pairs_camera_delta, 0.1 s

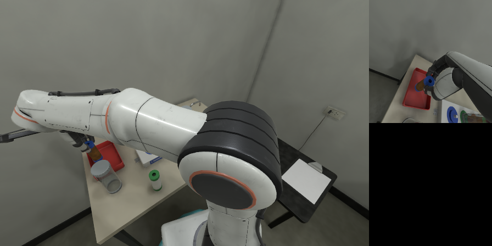R -401 90 575, 1 74 67, -44 -60 67, 29, tips 21 42 176, 33 93 178, 8 93 177, -14 60 80, -31 59 73. Camera 609, 0 -75 -67

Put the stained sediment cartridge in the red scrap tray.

position x=+0 y=+4 z=+3 grip=-15 thumb thumb_x=+4 thumb_y=+37 thumb_z=-14 index index_x=-2 index_y=-19 index_z=-6 middle middle_x=+0 middle_y=-17 middle_z=-7 ring ring_x=+0 ring_y=+0 ring_z=+0 little little_x=+1 little_y=+0 little_z=+0
